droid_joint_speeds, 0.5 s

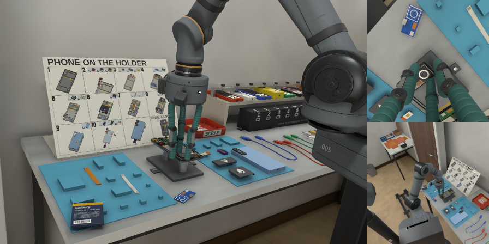R joints -9 68 31 117 -9 37 6, 386 -259 76, 1 0 -100, 97 26 0, 28. Torso joints 745. Base. Camera 647 439 390, -34 -89 -30, -94 32 10

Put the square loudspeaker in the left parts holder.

[0.09, -0.17, 0.07, -0.23, -0.05, 0.20, 0.03, 0.79, 0.000, 0.000, 0.000, 0.000]
